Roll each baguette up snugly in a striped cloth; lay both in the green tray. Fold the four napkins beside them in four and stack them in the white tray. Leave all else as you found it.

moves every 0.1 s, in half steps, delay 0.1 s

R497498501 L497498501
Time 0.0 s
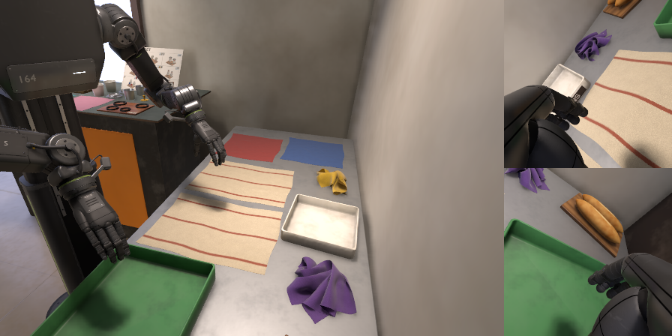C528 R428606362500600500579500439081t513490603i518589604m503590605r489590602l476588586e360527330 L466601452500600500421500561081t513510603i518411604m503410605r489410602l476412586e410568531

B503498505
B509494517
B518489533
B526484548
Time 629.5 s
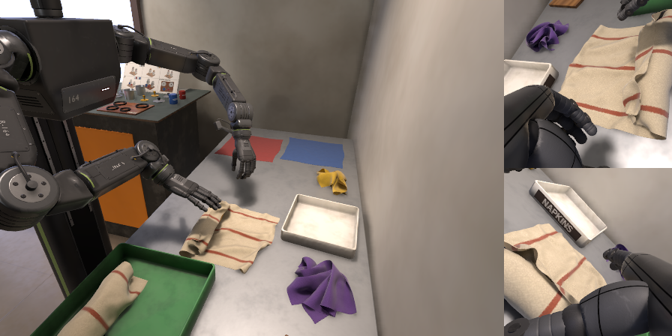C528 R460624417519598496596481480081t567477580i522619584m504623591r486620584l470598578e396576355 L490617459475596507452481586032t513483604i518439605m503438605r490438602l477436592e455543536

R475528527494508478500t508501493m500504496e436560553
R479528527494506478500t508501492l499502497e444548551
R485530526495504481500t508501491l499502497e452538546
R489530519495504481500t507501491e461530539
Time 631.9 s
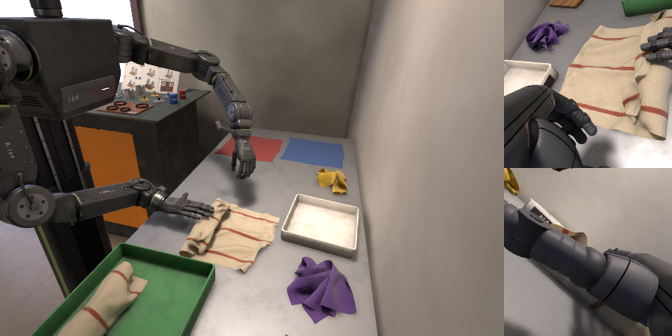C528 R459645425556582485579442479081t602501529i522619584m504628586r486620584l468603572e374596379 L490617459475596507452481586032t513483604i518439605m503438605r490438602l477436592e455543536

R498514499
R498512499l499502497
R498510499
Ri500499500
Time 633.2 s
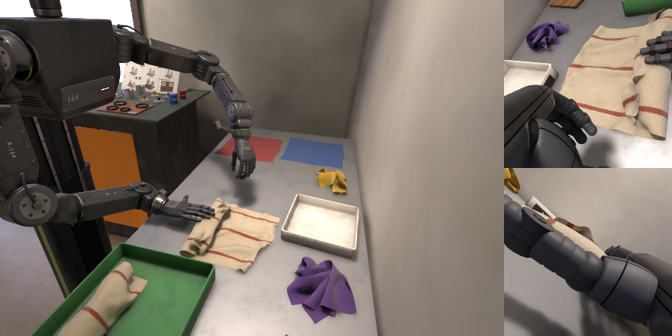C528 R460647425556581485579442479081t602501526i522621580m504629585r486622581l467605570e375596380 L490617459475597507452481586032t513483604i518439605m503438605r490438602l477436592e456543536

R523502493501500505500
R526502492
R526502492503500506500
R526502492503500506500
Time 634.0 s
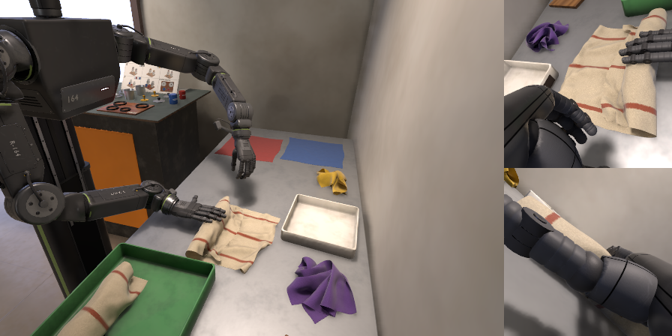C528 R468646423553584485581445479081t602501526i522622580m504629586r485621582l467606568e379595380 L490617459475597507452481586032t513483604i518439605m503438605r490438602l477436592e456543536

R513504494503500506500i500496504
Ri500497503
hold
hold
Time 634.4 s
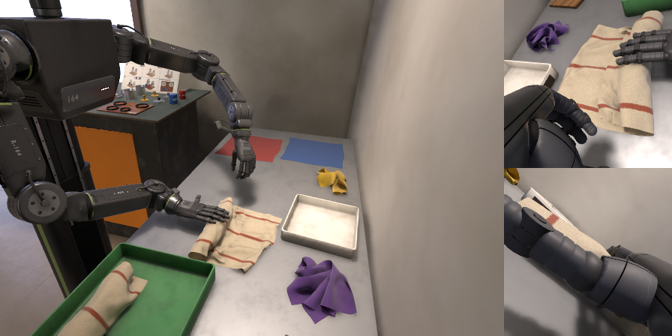C528 R470646423551585486582447478081t602501526i522620581m504629586r485621582l467606568e381595380 L490617459475597507452481586032t513483604i518439605m503438605r490438602l477436592e456543536

hold
Ri500498503r500498502
Ri500497504
R501504498
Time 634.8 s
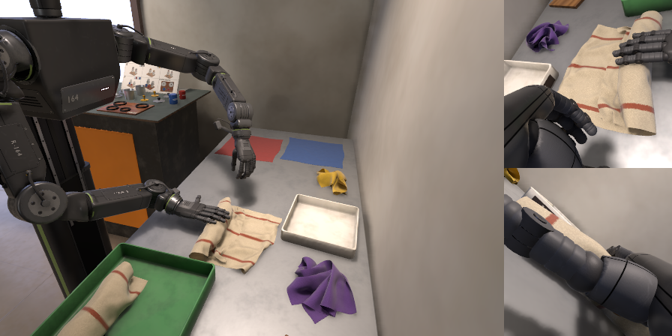C528 R470646422551585486582447478081t602501526i522621581m504629586r485621582l467606568e381595380 L490617459475596507452481586032t513483604i518439605m503438605r490438602l477436592e455543536

R505504496502500504500i499495505
R513504494501500505500i499494506
R518502492502500508500i499494507
R521502492504500509500i500496505l499500500
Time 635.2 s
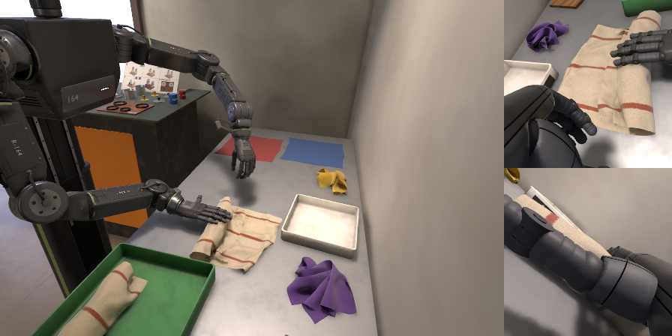C528 R471646422550585486583448478081t602501526i522619583m504629586r486620583l467606568e382595380 L490617459475597507452481586032t513483604i518439605m503438605r490438602l477436592e456543536

R524504491504500509500l499501498e524492495
R524506491503500511500i501497503l500500499
R525508489503500511500i501498502l501500500
R524508491504500514500
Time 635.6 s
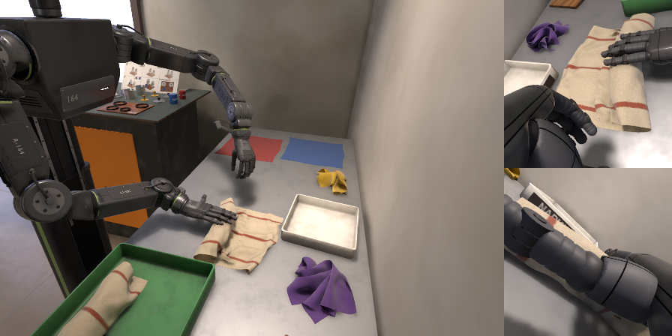C528 R475646421547587487584451478081t602501526i522620582m504629586r486619584l466606568e385594380 L490617459475597507452481586032t513483604i518439605m503438605r490438602l477436592e456543536

R524510491504500514500r500501500
R524510491504500514500i500498502
R521512492504500514500r500499501
R518514492r500499501
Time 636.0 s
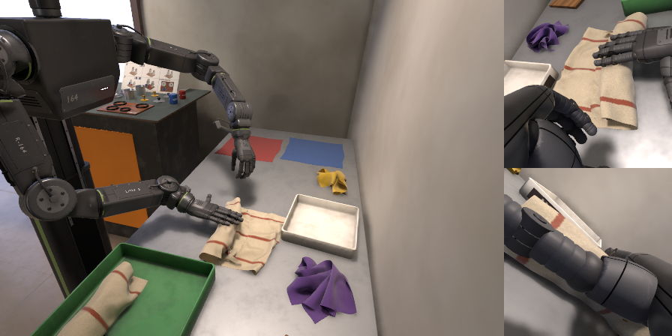C528 R479645420543589488586455477081t602501526i523621581m504629586r485623581l467607567e388593380 L490617459475597507452481586032t513483604i518439605m503438605r490438602l477436592e456543536

Rr500499501
Rr500499501l499499502
Ri501498502
Rl500498502
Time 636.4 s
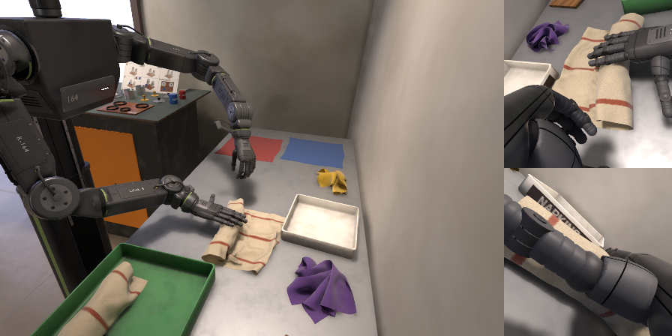C528 R481645420541590489587457477081t602501526i522621581m504629586r485621582l466607566e390592380 L490617459475596507452481586032t513483604i518439605m503438605r490438602l477436592e456543536

Rl501498503
R497516498501500505500l502497504
Ri501498502
Rl501497504
hold
R499514497
R502512497
R506510497
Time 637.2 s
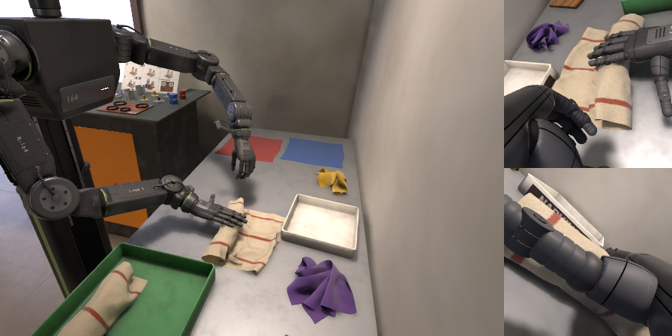C528 R481645419541591489587458477081t602501526i523621581m504629586r485621582l467606568e390592380 L490617459475597507452481586032t513483604i518439605m503438605r490438602l477436592e456543536

R509510496
R512510495
R515502495
R517498494
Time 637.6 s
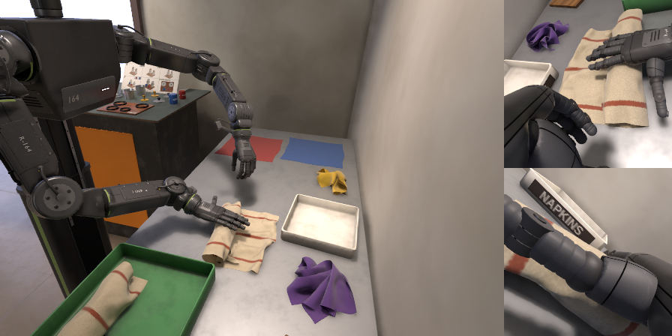C528 R483647419539591489588459477081t602501526i523618585m504629586r485620584l468604571e391592381 L490617459475596507452481586032t513483604i518439605m503438605r490438602l477436592e455543536

R518498492
R520500493
R520502493
R518500492
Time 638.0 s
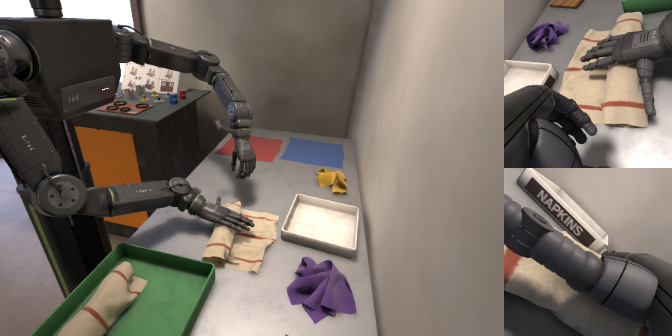C528 R487647418539592489588460476081t602501526i523617585m504629586r485620584l468604571e393591382 L490617459475597507452481586032t513483604i518439605m503438605r490438602l477436592e455543536

R516500493
R509498496
hold
hold
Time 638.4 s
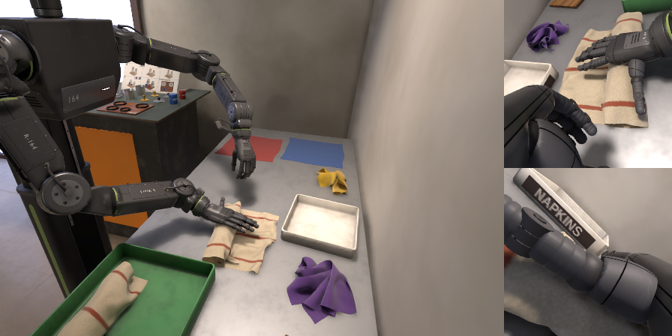C528 R489647417539592489588460476081t602501526i523617585m504629586r485620584l468604571e395591382 L490617459475596507452481586032t513483604i518439605m503438605r490438602l477436592e455543536

R498500499
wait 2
R504500498
R509500496
R515502495
R518502492
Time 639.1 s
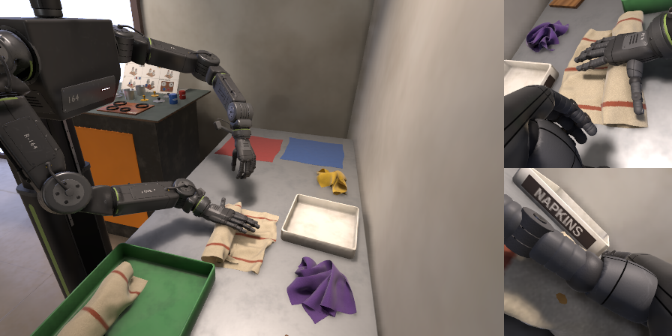C528 R490647417539592489588460477081t602501526i523618585m504629586r485620584l468604571e396590383 L490617459475596507452481586032t513483604i518439605m503438605r490438602l477436592e455543536

R521502492
R521502492
R520504493
R520506493
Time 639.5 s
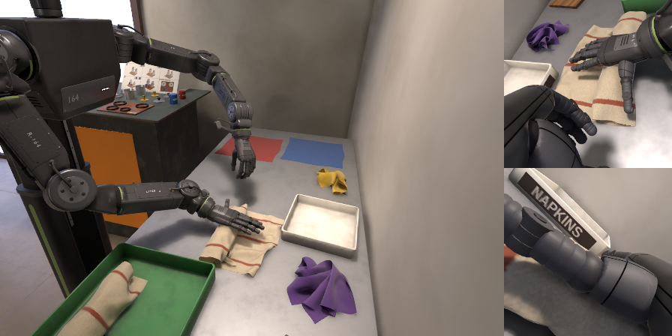C528 R494647416539592490588460477081t602501526i523618585m504629586r485620584l468604571e398589384 L490617459475597507452481586032t513483604i518439605m503438605r490438602l477436592e455543536

R520506493
R518506492
hold
hold
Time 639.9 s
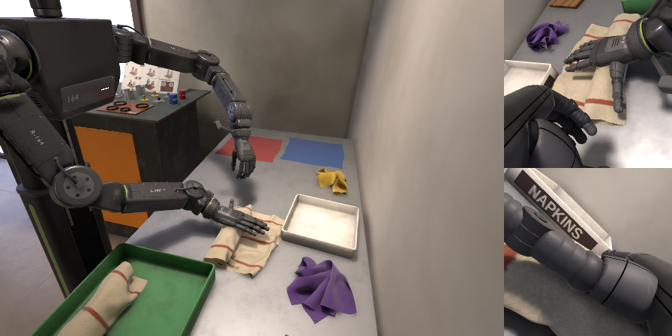C528 R497648415539592490589460476081t602501526i523618585m504629586r485620584l468604571e401588386 L490617459475597507452481586032t513483604i518439605m503438605r490438602l477436592e455543536

hold
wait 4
R499500497
R498494496e505496491
R497484498500500500500
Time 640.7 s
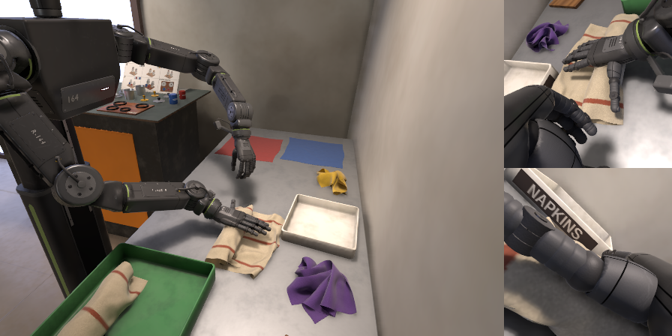C528 R498648415538592490589460476081t602501526i523618584m504629586r485620584l468604571e402588386 L490617459475597507452481586032t513483604i518439605m503438605r490438602l477436592e455543536

R492472498501500503500
R480464502502500508500
R466464503504500514500
R455466506505500519500
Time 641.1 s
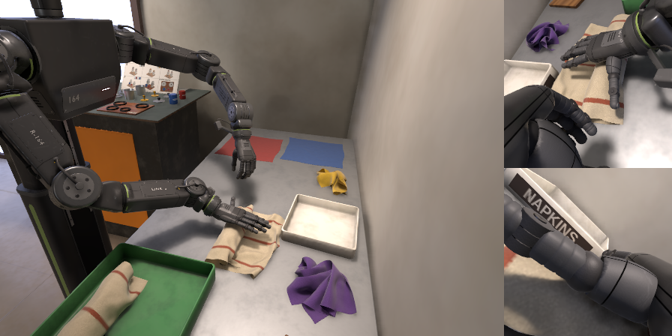C528 R497644415537592490589462476081t602501526i523618584m504629586r485620584l468604571e401587383 L490617459475596507452481586032t513483604i518439605m503438605r490438602l477436592e455543536

R445470507506500525500
R441472509507500527500
R439474508508500530500
R442480508507498527500
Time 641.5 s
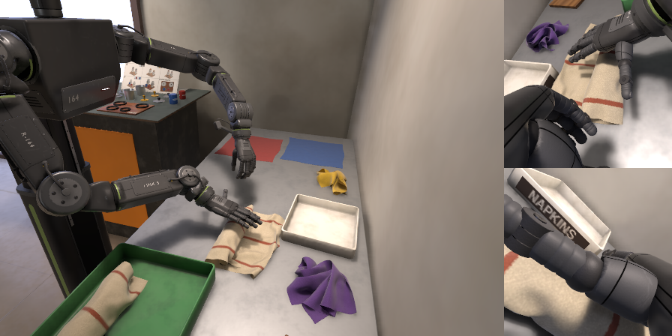C528 R489639416525597493593474475081t602501526i523619584m504629586r485620584l468604571e398588378 L490617459475596507452481586032t513483604i518439605m503438605r490438602l477436592e455543536

R448486506506498525500e493496480
R459498506506500517500
R469508505503500511500
R479516504
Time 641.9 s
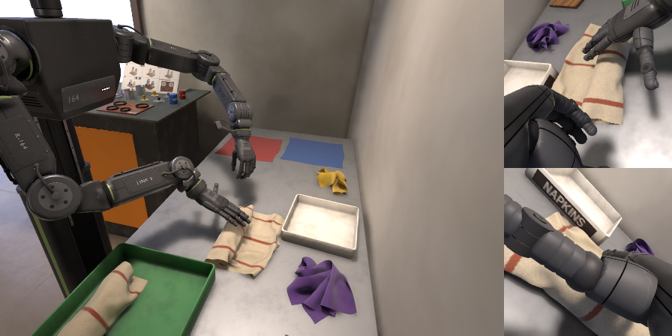C528 R480637418511599497596488475081t602501526i523619584m504629586r485620584l468604571e396588374 L490617459475596507452481586032t513483604i518439605m503438605r490438602l477436592e455543536

R486518504501500503500
R490514501
R493510500
hold
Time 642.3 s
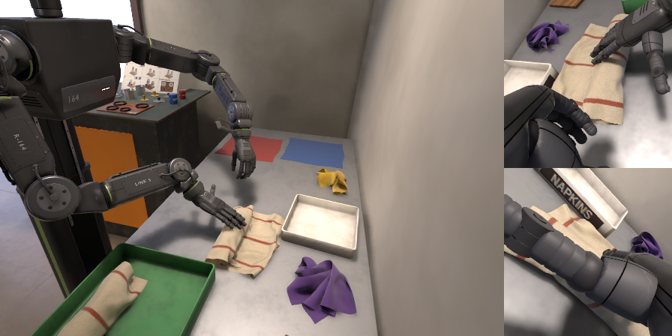C528 R477639419509600498596491475081t602501526i523619583m504629586r485620583l468604571e394588374 L490617459475596507452481586032t513483604i518439605m503438605r490438602l477436592e455543536

hold
hold
hold
hold
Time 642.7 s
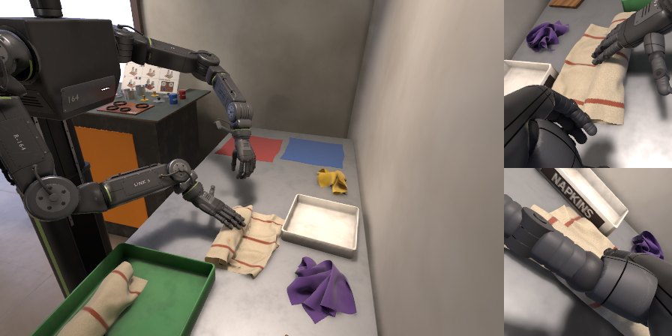C528 R477640419509600498596490475081t602501526i523620582m504629586r485621583l468604571e394589374 L490617459475596507452481586032t513483604i518439605m503438605r490438602l477436592e455543536

hold
R494502499
R490502501
R482502503
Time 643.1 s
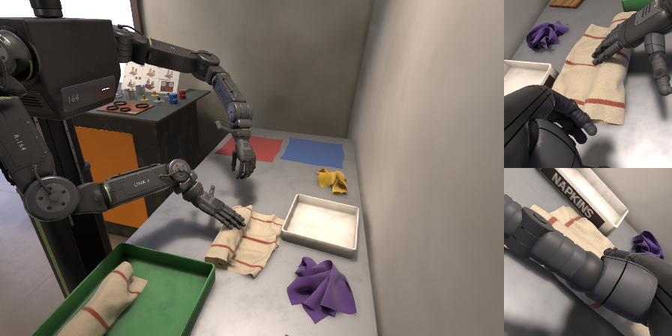C528 R477640419509600498596490474081t602501526i523620582m504629586r485621583l468604571e394589374 L490617459475596507452481586032t513483604i518439605m503438605r490438602l477436592e455543536

R474500505
R468500507
R465502507
R465502507
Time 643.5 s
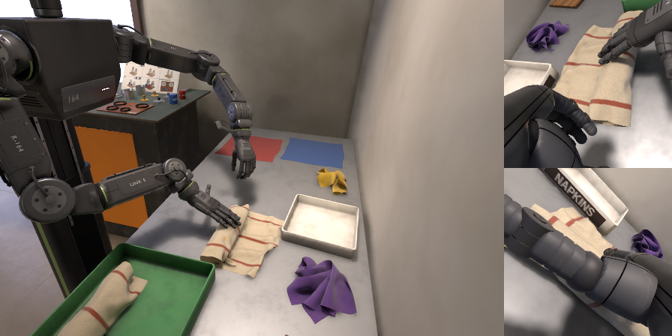C528 R473640420509600498596490474081t602501526i523620582m504629586r485621583l468604571e392589374 L490617459475596507452481586032t513483604i518439605m503438605r490438602l477436592e455543536

R466502506
R474502505
R479502504
hold
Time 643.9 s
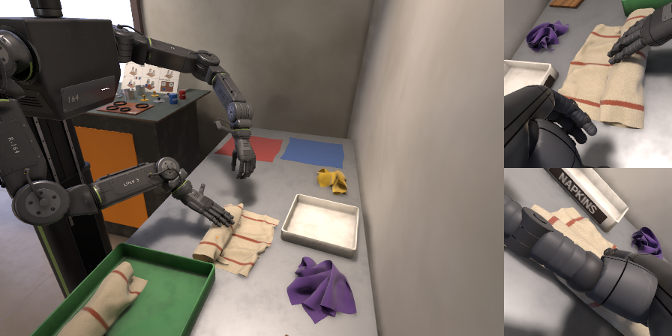C528 R468640421510600498596490475081t602501526i523620582m504629586r485621583l468604571e388591373 L490617459475596507452481586032t513483604i518439605m503438605r490438602l477436592e455543536

hold
hold
hold
hold
hold
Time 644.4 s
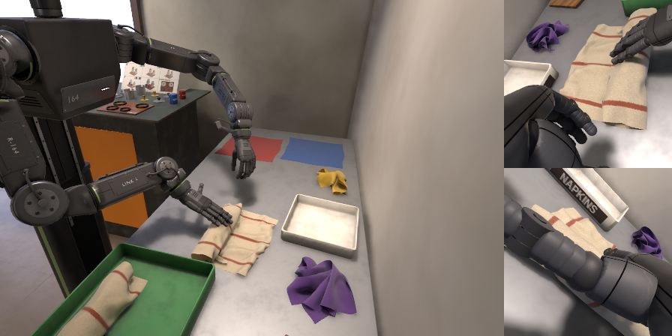C528 R467640421510600498596490475081t602501526i523620582m504629586r485621583l468604571e388591373 L490617459475596507452481586032t513483604i518439605m503438605r490438602l477436592e455543536

hold
hold
hold
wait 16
R493504500
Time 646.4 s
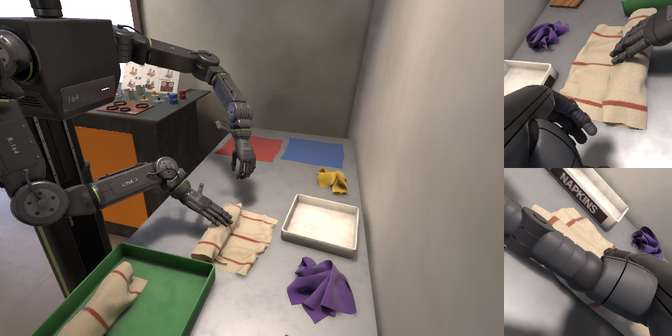C528 R467640421509600498596490475081t602501526i523620582m504629586r485621583l468604571e388591373 L490617459475596507452481586032t513483604i518439605m503438605r490438602l477436592e455543536

R486504504
R476502509e497502498
R466502515
R459502518
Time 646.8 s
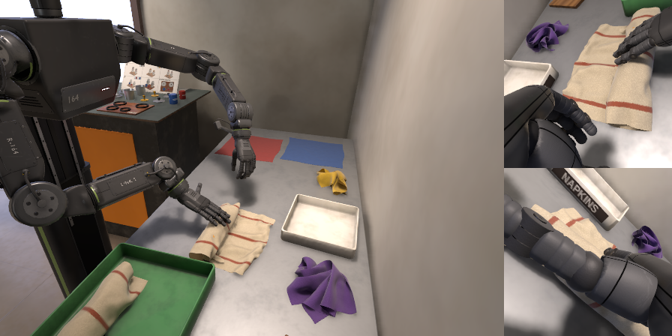C528 R465640422510600497596490474081t602501526i523620582m504629586r485621583l468604571e387591373 L490617459475596507452481586032t513483604i518439605m503438605r490438602l477436592e455543536

R457502519
R456502520
R456502520
R456502520e471512513
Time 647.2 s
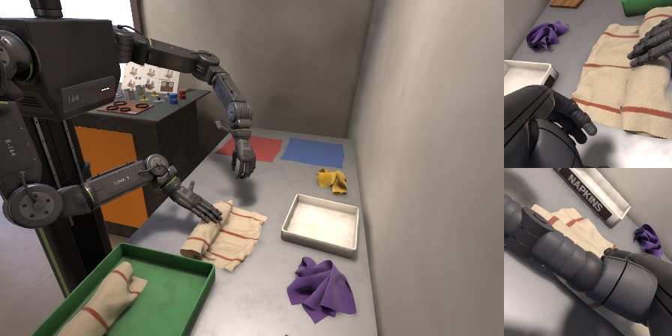C528 R459640425510600498596490474081t602501526i523620582m504629586r485621583l468604571e384592373 L490617459475596507452481586032t513483604i518439605m503438605r490438602l477436592e455543536

R458502520e464516521
R465502516e463516523
R475502511e469512521
R484502507
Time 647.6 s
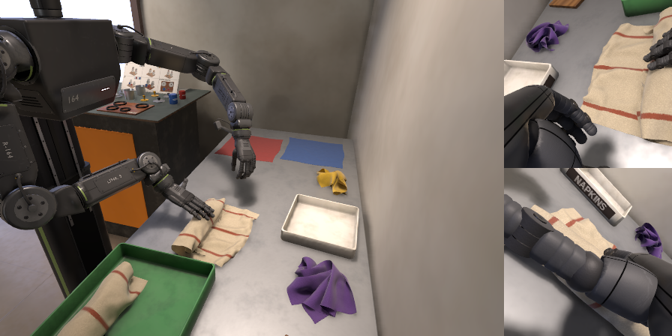C528 R452640429509600498596490474081t602501526i523620582m504629586r485621583l468604571e378595376 L490617459475596507452481586032t513483604i518439605m503438605r490438602l477436592e455543536

R492502502
hold
hold
hold
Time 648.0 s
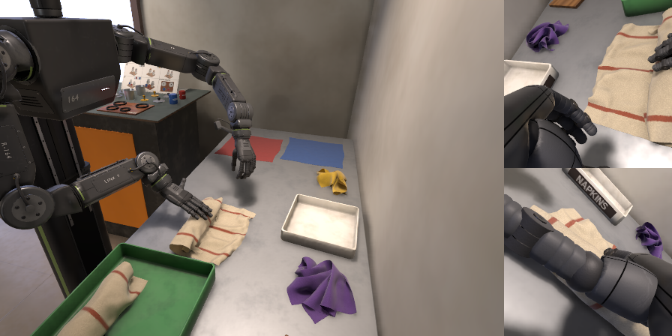C528 R451640429509600498596491474081t602501526i523620582m504629586r485620583l468604571e376595377 L490617459475596507452481586032t513483604i518439605m503438605r490438602l477436592e455543536

hold
R498500499
R504504498499500497500
R511508497499500495500e496504511
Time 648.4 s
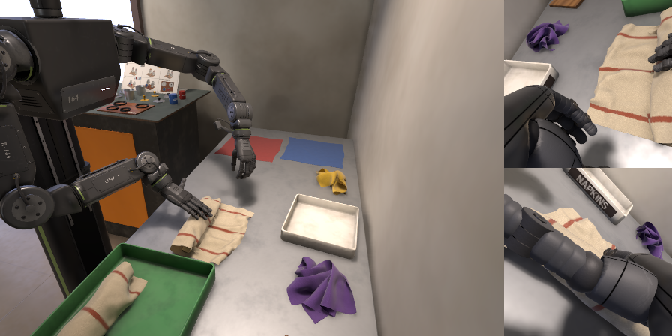C528 R451640429509600498596491474081t602501526i523620583m504629586r485620584l468604571e376596377 L490617459475596507452481586032t513483604i518439605m503438605r490438602l477436592e455543536

R517510494497500494500e493506517
R520512493498500492500e493506517
R521512492497500489500e497504512
R523512493497500489500
